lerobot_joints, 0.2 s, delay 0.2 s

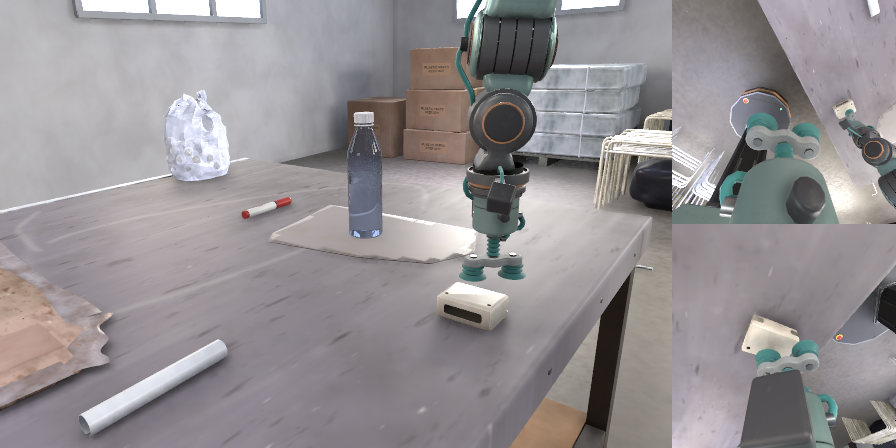R joints 119 16 -7 113 1 -5 77, 440 -357 55, -1 1 -100, -100 8 1, 0. L joints 136 -16 50 75 45 -55 8, 522 -88 353, 0 0 -100, 0 -100 0, 40. Torso joints 689. Camera 674 204 317, -7 -95 -31, -100 9 -3
{"right_j1.pos": 118.7, "right_j2.pos": 15.6, "right_j3.pos": -6.9, "right_j4.pos": 113.1, "right_j5.pos": 1.1, "right_j6.pos": -5.0, "right_j7.pos": 77.4, "right_grip.pos": 0, "left_j1.pos": 135.8, "left_j2.pos": -16.3, "left_j3.pos": 49.9, "left_j4.pos": 74.9, "left_j5.pos": 45.2, "left_j6.pos": -55.2, "left_j7.pos": 7.9, "left_grip.pos": 100, "t1.pos": 688.9}

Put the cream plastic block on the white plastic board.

{"right_j1.pos": 113.4, "right_j2.pos": 16.1, "right_j3.pos": -5.8, "right_j4.pos": 109.8, "right_j5.pos": 0.7, "right_j6.pos": -3.1, "right_j7.pos": 77.3, "right_grip.pos": 0, "left_j1.pos": 135.5, "left_j2.pos": -16.7, "left_j3.pos": 49.5, "left_j4.pos": 74.0, "left_j5.pos": 45.1, "left_j6.pos": -55.6, "left_j7.pos": 7.7, "left_grip.pos": 100, "t1.pos": 688.8}
